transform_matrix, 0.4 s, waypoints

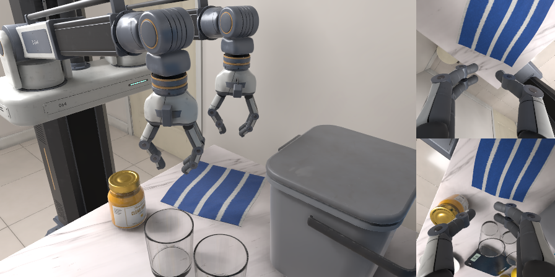R 701 -210 1037, -2 3 -100, 79 61 0, 32, tips 0 -27 145, 12 22 146, -12 22 146. L 672 9 1020, 2 -3 -100, -79 -61 0, 30, tips 0 26 145, 12 -21 146, -12 -21 146. Camera 1104 -567 1373, -59 66 -47, 74 67 1
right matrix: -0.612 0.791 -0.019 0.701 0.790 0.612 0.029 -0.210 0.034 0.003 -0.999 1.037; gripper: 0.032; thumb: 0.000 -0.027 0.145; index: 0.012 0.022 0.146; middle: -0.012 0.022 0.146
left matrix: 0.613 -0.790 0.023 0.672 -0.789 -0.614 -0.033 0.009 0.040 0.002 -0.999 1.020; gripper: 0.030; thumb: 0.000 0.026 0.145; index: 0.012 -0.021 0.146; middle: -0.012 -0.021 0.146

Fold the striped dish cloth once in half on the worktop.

right matrix: -0.302 0.953 -0.007 0.736 0.952 0.302 0.043 -0.176 0.043 0.007 -0.999 0.973; gripper: 0.031; thumb: 0.000 -0.025 0.146; index: 0.012 0.024 0.146; middle: -0.012 0.024 0.146
left matrix: 0.292 -0.956 0.025 0.686 -0.955 -0.293 -0.053 -0.003 0.058 -0.008 -0.998 0.972; gripper: 0.031; thumb: 0.000 0.025 0.146; index: 0.012 -0.024 0.147; middle: -0.012 -0.024 0.147
